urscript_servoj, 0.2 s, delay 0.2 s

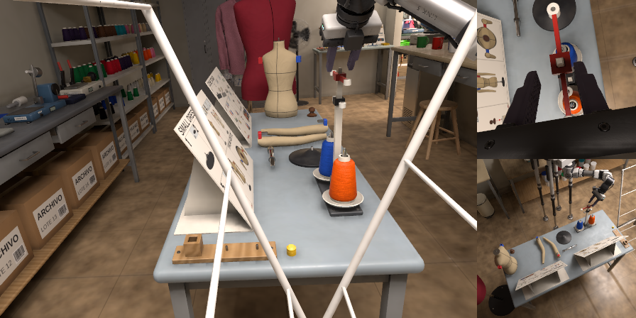R joints -30 96 59 85 60 95 39, 724 -208 351, -15 -56 -81, -97 25 0, 38. Torso joints 602. Base. Camera 1159 506 467, -22 -90 -38, -96 27 -8
servoj([-0.5320, 1.6827, 1.0240, 1.4767, 1.0516, 1.6640, 0.6834])
rq_move(167)
set_torso([0.602])
set_base([0.000, 0.000, 0.0000])

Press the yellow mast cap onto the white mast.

servoj([-0.6143, 1.7254, 1.0844, 1.4641, 1.2122, 1.4871, 0.3509])
rq_move(153)
